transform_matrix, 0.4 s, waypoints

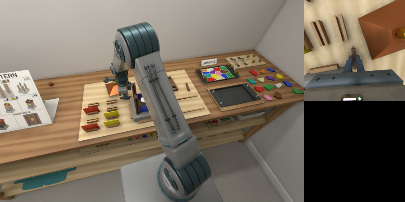R 572 128 26, 0 0 -100, 98 -19 0, 11. Camera -4 129 682, 59 -18 -78, -29 -96 0
matrix: 0.189 0.982 -0.005 0.572 0.982 -0.189 0.001 0.128 0.000 -0.005 -1.000 0.026; gripper: 0.011

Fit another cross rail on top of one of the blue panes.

matrix: 0.166 0.986 0.002 0.559 0.986 -0.166 0.010 0.110 0.010 0.000 -1.000 0.183; gripper: 0.000
